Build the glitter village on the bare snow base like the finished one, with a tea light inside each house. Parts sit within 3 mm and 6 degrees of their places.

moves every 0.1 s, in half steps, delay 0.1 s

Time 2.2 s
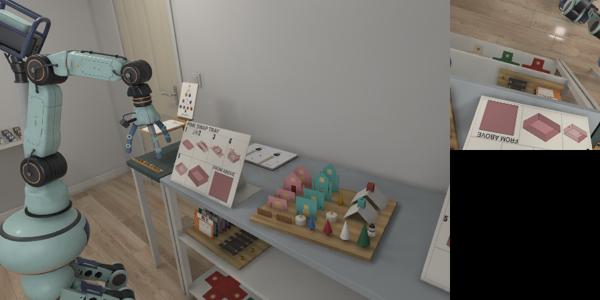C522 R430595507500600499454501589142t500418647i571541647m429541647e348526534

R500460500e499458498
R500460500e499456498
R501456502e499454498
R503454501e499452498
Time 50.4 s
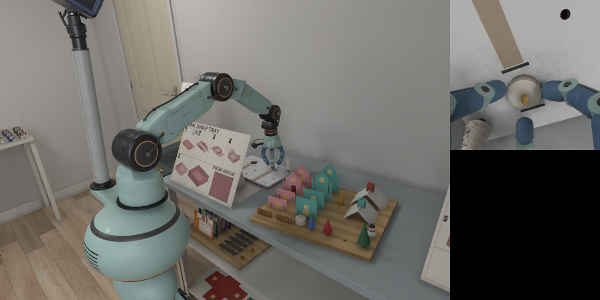C522 R544664598502600500517500599045t500469646i525515646m474515646e488557547

R520432477500494500500t500505501
R533428459500488500500t500503500
R546438442500484500500i498499500m502499500
R553452432500482500500t500501500
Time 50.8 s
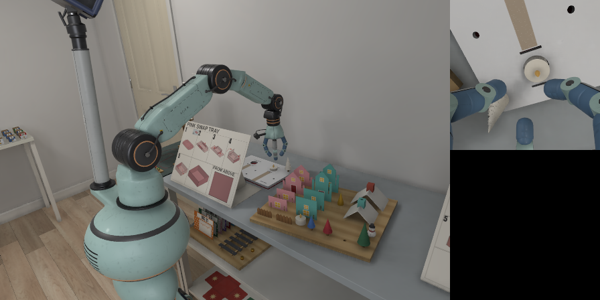C522 R548650593502600500512499599041t500472647i525514647m475514647e488549542

R558466428498482501500
R561474425498480501500
R563482424498478501500
R563486424500480500500
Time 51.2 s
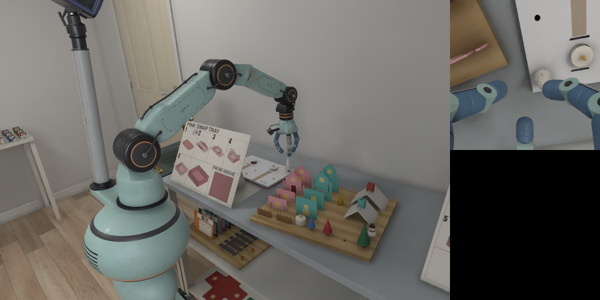C522 R560642578502600500498500600039t500472646i524514646m476514647e493545534

R562486422500480500500
R562486422498478501500
R564486421498478501500
R562488422500480500500
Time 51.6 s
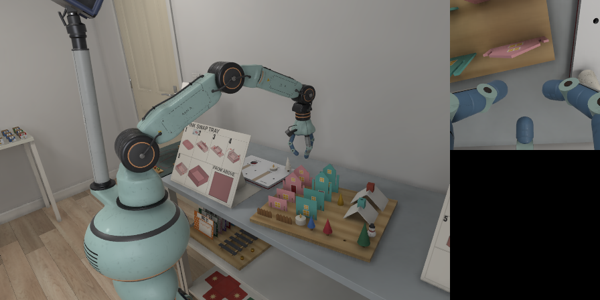C522 R573638561501600500482500598039t500473647i524514646m476514647e499548525

R562490422500480500500
R558494428500480500500
R546502442499484498500
R532508462499490498500
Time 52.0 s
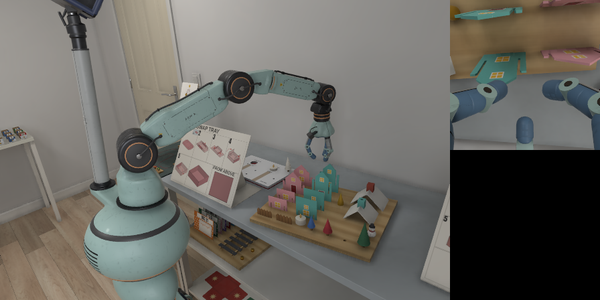C522 R587636544500600500467500594039t500473647i524514646m476514647e506555517

R517506482
R506502494500498500500
R500500500
hold
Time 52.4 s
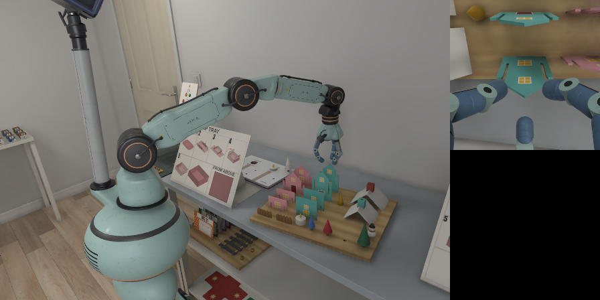C522 R591637539500600500462500593039t500473647i524514646m476514647e509559514

hold
hold
R500522500t500505500i496498500m504498500
R500540500
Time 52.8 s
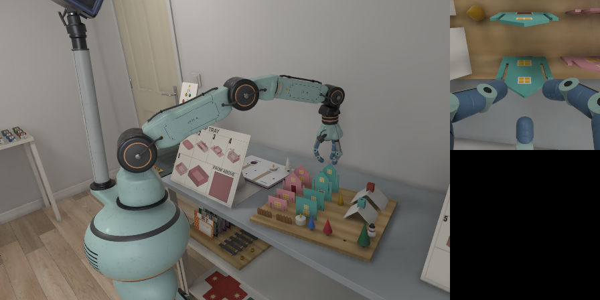C522 R591638539501600500462500593038t500473647i524514646m476513647e509559514

R501544502497500499500t500505500i496498500m505498500
R500532500t500505500i496498500m505497500
R500518500500500500500t500505500i496498500m504497500
Rt500505500i496497500m505497500
